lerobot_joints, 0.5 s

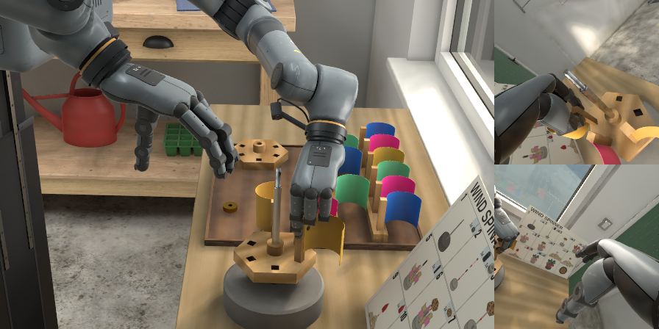R joints 53 123 -59 134 -108 30 -131, 466 -295 379, 22 1 -98, 97 6 22, 96, tips 17 -13 122, 29 106 123, 6 107 125, -18 107 121. L joints 48 27 -57 86 73 -54 -29, 562 -66 169, 2 -6 -100, -14 99 -6, 0, tips 17 -34 123, 24 -55 125, 6 -45 64, -14 -43 57. Torso joints 781. Base. Camera 828 -1047 812, -31 83 -47, 93 36 2
{"right_j1.pos": 52.9, "right_j2.pos": 123.5, "right_j3.pos": -58.9, "right_j4.pos": 134.3, "right_j5.pos": -108.2, "right_j6.pos": 29.5, "right_j7.pos": -131.1, "right_grip.pos": 100, "right_thumb_x.pos": 16.9, "right_thumb_y.pos": -12.8, "right_thumb_z.pos": 121.9, "right_index_x.pos": 29.1, "right_index_y.pos": 106.0, "right_index_z.pos": 123.5, "right_middle_x.pos": 5.6, "right_middle_y.pos": 107.0, "right_middle_z.pos": 124.6, "right_ring_x.pos": -18.0, "right_ring_y.pos": 106.8, "right_ring_z.pos": 121.1, "left_j1.pos": 48.3, "left_j2.pos": 27.4, "left_j3.pos": -56.6, "left_j4.pos": 86.5, "left_j5.pos": 73.2, "left_j6.pos": -54.3, "left_j7.pos": -29.5, "left_grip.pos": 0, "left_thumb_x.pos": 16.9, "left_thumb_y.pos": -34.0, "left_thumb_z.pos": 123.4, "left_index_x.pos": 24.2, "left_index_y.pos": -55.2, "left_index_z.pos": 125.2, "left_middle_x.pos": 5.6, "left_middle_y.pos": -45.1, "left_middle_z.pos": 63.5, "left_ring_x.pos": -13.6, "left_ring_y.pos": -43.1, "left_ring_z.pos": 56.7, "t1.pos": 780.7, "forward.pos": 0.0, "left.pos": 0.0, "turn_left.pos": 0.0}

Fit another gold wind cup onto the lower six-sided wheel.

{"right_j1.pos": 52.9, "right_j2.pos": 123.4, "right_j3.pos": -58.9, "right_j4.pos": 134.3, "right_j5.pos": -108.2, "right_j6.pos": 29.5, "right_j7.pos": -131.1, "right_grip.pos": 100, "right_thumb_x.pos": 16.8, "right_thumb_y.pos": -12.7, "right_thumb_z.pos": 121.9, "right_index_x.pos": 29.1, "right_index_y.pos": 105.9, "right_index_z.pos": 123.5, "right_middle_x.pos": 5.6, "right_middle_y.pos": 107.0, "right_middle_z.pos": 124.6, "right_ring_x.pos": -18.0, "right_ring_y.pos": 106.8, "right_ring_z.pos": 121.1, "left_j1.pos": 47.5, "left_j2.pos": 27.0, "left_j3.pos": -57.1, "left_j4.pos": 85.7, "left_j5.pos": 71.8, "left_j6.pos": -52.9, "left_j7.pos": -28.3, "left_grip.pos": 0, "left_thumb_x.pos": 21.8, "left_thumb_y.pos": -52.1, "left_thumb_z.pos": 117.1, "left_index_x.pos": 22.2, "left_index_y.pos": -36.6, "left_index_z.pos": 117.1, "left_middle_x.pos": 5.6, "left_middle_y.pos": -45.1, "left_middle_z.pos": 63.4, "left_ring_x.pos": -13.4, "left_ring_y.pos": -42.7, "left_ring_z.pos": 56.6, "t1.pos": 780.7, "forward.pos": -0.1, "left.pos": 0.0, "turn_left.pos": 0.0}
